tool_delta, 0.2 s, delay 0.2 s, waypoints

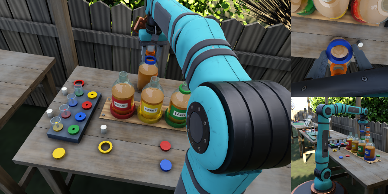R 60 445 706, -1 100 0, -98 -1 -21, 52. Camera 691, 6 69 72, 100 -9 0

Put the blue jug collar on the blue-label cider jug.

R549441495500501500495
